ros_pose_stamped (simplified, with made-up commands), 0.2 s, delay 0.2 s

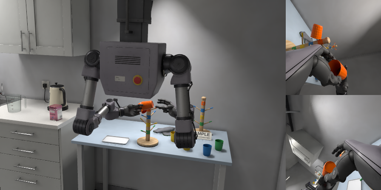R 366 -51 1153, -11 99 13, 98 9 17, 69, tips 15 5 124, 24 89 125, 5 89 125, -11 40 66, -27 38 59. L 368 53 1131, 3 -95 30, -96 5 26, 51, tips 15 -13 124, 23 -78 126, 5 -80 125, -12 -43 56, -28 -40 51. Base. Camera -1187 -405 1568, 94 28 -22, 29 -96 3
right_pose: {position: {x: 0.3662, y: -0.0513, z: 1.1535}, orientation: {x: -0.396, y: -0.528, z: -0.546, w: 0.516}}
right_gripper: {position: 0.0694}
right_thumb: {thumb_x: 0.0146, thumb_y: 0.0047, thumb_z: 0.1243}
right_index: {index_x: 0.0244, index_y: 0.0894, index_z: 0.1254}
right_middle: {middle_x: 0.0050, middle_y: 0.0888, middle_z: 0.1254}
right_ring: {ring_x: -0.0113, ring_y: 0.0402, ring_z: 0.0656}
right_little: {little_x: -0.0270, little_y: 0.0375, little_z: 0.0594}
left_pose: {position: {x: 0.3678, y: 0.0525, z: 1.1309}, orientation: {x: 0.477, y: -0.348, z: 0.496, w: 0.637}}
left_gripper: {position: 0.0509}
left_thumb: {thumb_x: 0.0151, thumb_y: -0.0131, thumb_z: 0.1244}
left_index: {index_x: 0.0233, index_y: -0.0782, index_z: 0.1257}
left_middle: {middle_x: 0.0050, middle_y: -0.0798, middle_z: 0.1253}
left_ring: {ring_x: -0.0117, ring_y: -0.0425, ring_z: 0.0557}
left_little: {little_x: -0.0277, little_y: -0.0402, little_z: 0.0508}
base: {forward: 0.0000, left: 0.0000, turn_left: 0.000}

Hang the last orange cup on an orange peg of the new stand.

right_pose: {position: {x: 0.3664, y: -0.0508, z: 1.1535}, orientation: {x: -0.397, y: -0.528, z: -0.546, w: 0.515}}
right_gripper: {position: 0.0691}
right_thumb: {thumb_x: 0.0147, thumb_y: 0.0040, thumb_z: 0.1243}
right_index: {index_x: 0.0243, index_y: 0.0896, index_z: 0.1254}
right_middle: {middle_x: 0.0050, middle_y: 0.0889, middle_z: 0.1254}
right_ring: {ring_x: -0.0115, ring_y: 0.0406, ring_z: 0.0659}
right_little: {little_x: -0.0270, little_y: 0.0375, little_z: 0.0598}
left_pose: {position: {x: 0.3624, y: 0.0438, z: 1.1348}, orientation: {x: 0.466, y: -0.333, z: 0.502, w: 0.648}}
left_gripper: {position: 0.0364}
left_thumb: {thumb_x: 0.0159, thumb_y: -0.0248, thumb_z: 0.1234}
left_index: {index_x: 0.0234, index_y: -0.0726, index_z: 0.1252}
left_middle: {middle_x: 0.0050, middle_y: -0.0733, middle_z: 0.1243}
left_ring: {ring_x: -0.0116, ring_y: -0.0426, ring_z: 0.0556}
left_little: {little_x: -0.0273, little_y: -0.0394, little_z: 0.0512}
base: {forward: 0.0001, left: -0.0002, turn_left: 0.000}
